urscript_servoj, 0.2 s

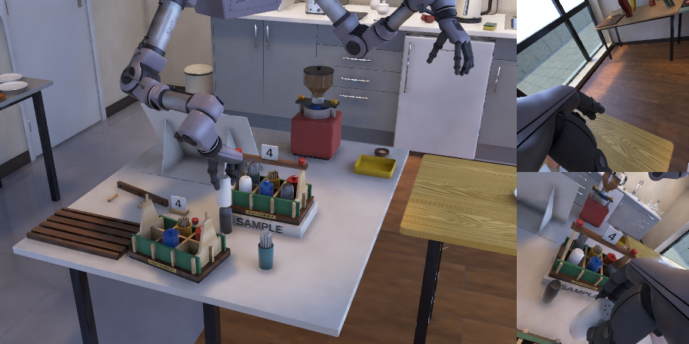R joints -2 37 98 74 -95 -87, 347 -368 239, -3 0 -100, -9 100 0, 32, tips 15 22 124, 22 70 125, 5 69 125, -12 43 56, -28 40 51. L joints 31 21 103 34 -100 5, 573 328 477, -9 -16 -98, -98 16 7, 96, tips 15 12 123, 26 -105 124, 5 -106 125, -16 -106 122, -40 -102 103. Torso joints 678. Base. Camera 1451 -1248 966, -66 60 -44, 68 74 -1
servoj([-0.0372, 0.6397, 1.7041, 1.2940, -1.6535, -1.5235]) # right
rq_move(171) # right
set_thumb([0.015, 0.022, 0.124]) # right
set_index([0.022, 0.070, 0.125]) # right
set_middle([0.005, 0.069, 0.125]) # right
set_ring([-0.012, 0.043, 0.056]) # right
set_little([-0.028, 0.040, 0.051]) # right
servoj([0.5420, 0.3592, 1.7993, 0.5948, -1.7416, 0.0875]) # left
rq_move(0) # left
set_thumb([0.015, 0.012, 0.123]) # left
set_index([0.026, -0.105, 0.124]) # left
set_middle([0.005, -0.106, 0.125]) # left
set_ring([-0.016, -0.106, 0.122]) # left
set_little([-0.040, -0.102, 0.103]) # left
set_torso([0.678])
set_base([0.000, 0.000, 0.0000])

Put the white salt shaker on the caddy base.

servoj([-0.1596, 0.7808, 1.7067, 1.4236, -1.5537, -1.6120]) # right
rq_move(209) # right
set_thumb([0.016, 0.040, 0.121]) # right
set_index([0.022, 0.061, 0.123]) # right
set_middle([0.005, 0.061, 0.123]) # right
set_ring([-0.012, 0.042, 0.056]) # right
set_little([-0.027, 0.040, 0.051]) # right
servoj([0.5418, 0.3577, 1.7998, 0.5919, -1.7419, 0.0866]) # left
set_base([0.000, 0.000, -0.0001])
